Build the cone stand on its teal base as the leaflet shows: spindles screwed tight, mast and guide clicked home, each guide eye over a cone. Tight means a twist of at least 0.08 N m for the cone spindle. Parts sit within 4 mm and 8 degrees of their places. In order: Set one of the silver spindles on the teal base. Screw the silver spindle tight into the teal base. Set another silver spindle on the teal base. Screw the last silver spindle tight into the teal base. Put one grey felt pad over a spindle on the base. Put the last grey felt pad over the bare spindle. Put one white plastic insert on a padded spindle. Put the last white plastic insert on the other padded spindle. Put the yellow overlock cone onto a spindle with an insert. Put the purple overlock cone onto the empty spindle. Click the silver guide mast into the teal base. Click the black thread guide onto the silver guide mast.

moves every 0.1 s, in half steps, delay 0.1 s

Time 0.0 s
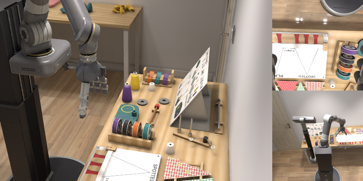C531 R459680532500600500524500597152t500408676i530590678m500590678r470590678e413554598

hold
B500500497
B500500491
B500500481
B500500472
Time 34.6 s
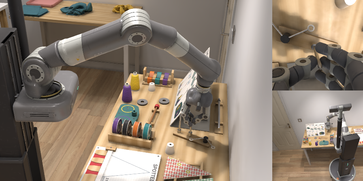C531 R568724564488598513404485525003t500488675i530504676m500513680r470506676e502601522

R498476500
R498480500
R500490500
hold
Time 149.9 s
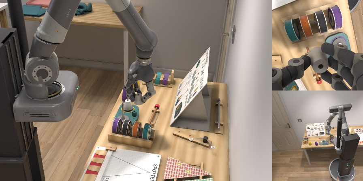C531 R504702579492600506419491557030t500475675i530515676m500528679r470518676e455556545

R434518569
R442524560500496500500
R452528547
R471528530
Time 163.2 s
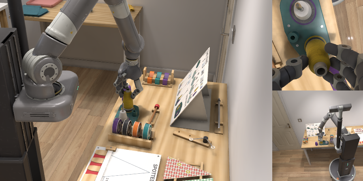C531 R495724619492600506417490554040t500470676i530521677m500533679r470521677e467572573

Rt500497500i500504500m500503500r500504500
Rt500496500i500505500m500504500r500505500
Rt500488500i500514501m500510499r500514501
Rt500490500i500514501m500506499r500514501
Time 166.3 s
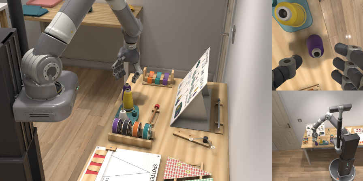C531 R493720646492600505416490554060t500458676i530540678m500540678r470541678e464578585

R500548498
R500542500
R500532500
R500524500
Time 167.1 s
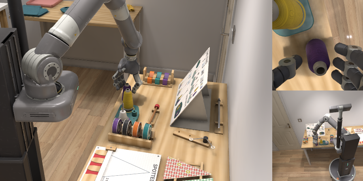C531 R493731646492600505416490554059t500458676i530540678m500540678r470541678e468585589

Rt500512500i500488500m500488500r500489500
Ri500488500r500488500
Rt500511500i500489500m500489500r500489500
Rt500501500i500500499m500501500r500501500
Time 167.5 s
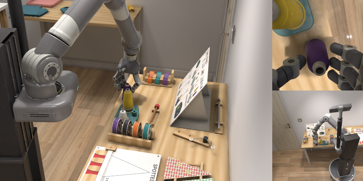C531 R493731646492600505416490554040t500468676i530529678m500531678r470529678e468585589

Rt500503499i500501499m500499499r500502500
Rt500507497i500500499m500496498r500501499
Rt500508497i500498499r500498499
Rt500510497i500494499m500491498r500494499
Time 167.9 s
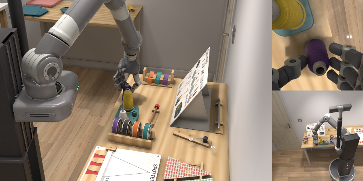C531 R493731646492600505416490554039t500470675i530528677m500533678r470530677e468585589

Rt500508498
hold
Rt500508499i500498500m500489498r500498500
Ri500498500
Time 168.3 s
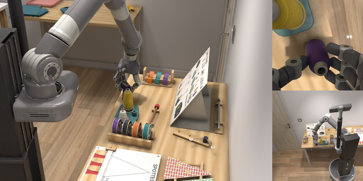C531 R493731646492600505416490554038t500471675i530524677m500533678r470525677e468585589

R500496498t500508498m500488498r500499500
R500478498t500509498i500498500m500487498r500498500
R500454500
R501428496
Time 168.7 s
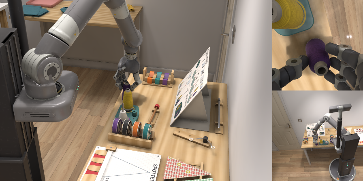C531 R493724646492600506416490554038t500472675i530522676m500533679r470523677e467581587

R499408492
R499398484t500509498i500499500m500486497r500499500
R496398471e457442453
R496402459
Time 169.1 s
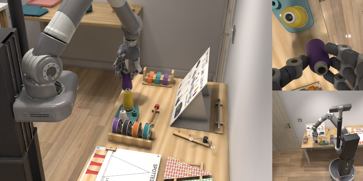C531 R493704642492600506416490554038t500472676i530521676m500533679r470523677e459569577

R495408444
R494422426m500488497
R494440412498498502500t500507498
R491464401
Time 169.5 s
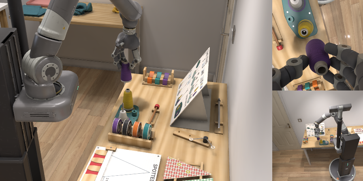C531 R492686624492600506416490553038t500472676i530521676m500533679r470522677e449558562

R490486395t500506498i500501500m500489497r500501500
R492508395m500488497
R492524399
R493536414498498500500t500507498m500487497
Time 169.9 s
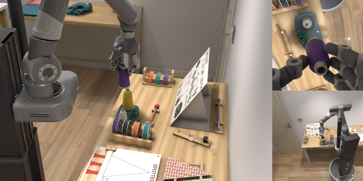C531 R490689602492600506416490553038t500471676i530522676m500532679r470523677e442552551

R495542432t500508498i500499500m500486497r500499500
R496540459t500509497
R499532480
R499518492
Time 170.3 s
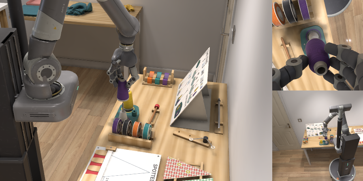C531 R489697594492600505415491552038t500471676i530521676m500532679r470522677e444553549

Rt500508498
hold
Rt500507498m500487496
R500502500i500501500r500501500
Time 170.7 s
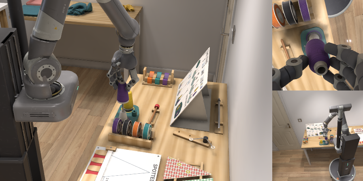C531 R489697594492600505415491552038t500471676i530521676m500532679r470522677e445553550

R502518500503500505500m500488497
R504538501505500507500m500487497
R504554499e545522523
R502562498t500509498i500499500r500499500e544526529
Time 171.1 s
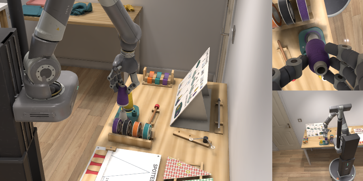C531 R490705594489599507416487552038t500471676i530521676m500532679r470523677e452556553

R498558502
R498550500m500486496
R500542498
R500538498m500488497
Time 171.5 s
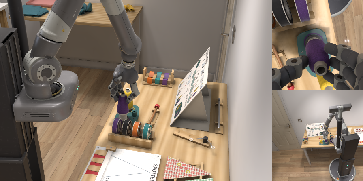C531 R490718594489599507416487552038t500471676i530521676m500532679r470522677e461562557

R500530500t500508498i500501500m500489497r500501500
R500522500t500507498
R500518500
R500514500t500505498m500492498
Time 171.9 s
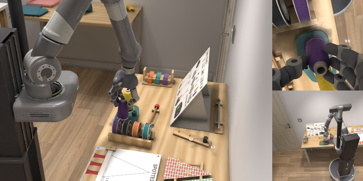C531 R489723594489599507416487552038t500471676i530521676m500532679r470523677e465565560

R500508500t500502499m500497499
Rt500499500m500501500
Rt500497500i500502500m500502500r500502500
Rt500496500i500504500m500503500r500504500
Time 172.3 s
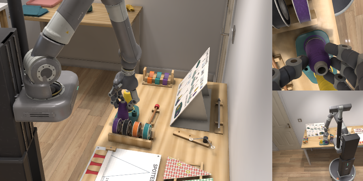C531 R489724594489599507416487552041t500470676i530522676m500534679r470523677e466566560

Rt500495500i500505500m500504500r500505500
Rt500489500i500515501m500510499r500513501
Ri500514501m500506499r500512501
Rt500493500m500501499r500510501
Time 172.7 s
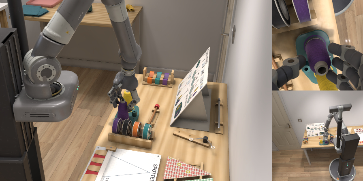C531 R490724594489599507416487552059t500460676i530536677m500542678r470536678e466566560

Ri500506501
hold
hold
R500474500r500501500
R500446498t500504500i500496500m500496500r500496500
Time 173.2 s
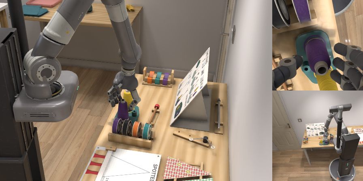C531 R490722594489599507416487552058t500459676i530539678m500540678r470539678e465565559

R503436494t500505500i500495500m500495500
R512440490500498498500t500505500i500495500r500495500
R534444479502496490500t500505500i500495500m500495500r500495500
R552448464504494485500t500505500i500495500m500495500r500496500
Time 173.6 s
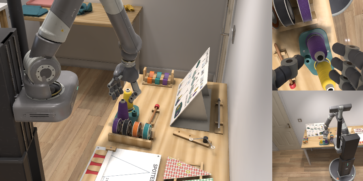C531 R492710592492599508415489551050t500463676i530535678m500536678r470534678e454557552

R567460450505494479500t500505500i500495500m500495500r500496500
R578476444506494473500t500505500i500495500m500495500r500496500
R582490444509492471500t500505500i500495500m500495500r500496500
R581498446509494471500t500505500i500495500m500495500r500496500
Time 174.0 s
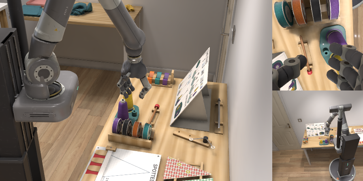C531 R508702581509599512411502546039t500468676i530529678m500530678r470530678e451554543

R570504452508496473500t500505500i500495500m500495500r500496500e515504472
R557508462508496477500t500505500i500495500m500495500r500496500e521506473
R552510468507496481500t500505500i500495500m500495500r500496500
R551510470507498483500t500505500i500495500m500495500r500496500
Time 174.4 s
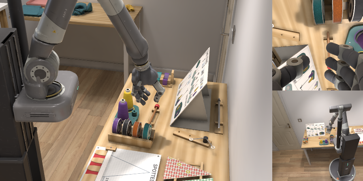C531 R523703572526595519411515544027t500474676i530523678m500524678r470525678e456556536

R553512470507498483500t500505500i500495500m500495500r500496500
R551512472507498483500t500505500i500495500m500495500r500496500
R557514473509498481500t500505500i500495500m500495500r500496500
R570518467512500478500t500505500i500495500m500495500r500496500e550546403
